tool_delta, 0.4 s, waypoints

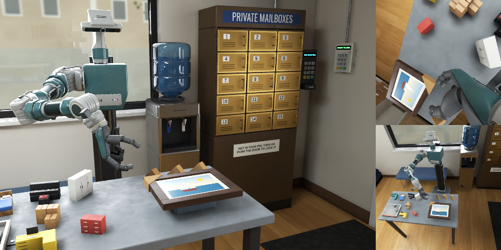R -179 334 990, 94 34 7, -31 92 -25, 55, tips 15 12 124, 24 81 125, 6 82 125, -10 41 65, -22 40 59. Base. Camera 479, 0 23 97, 100 0 0

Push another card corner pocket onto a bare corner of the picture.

R453440490474500465501t500500500i500500500m500500500r500500500l501499501
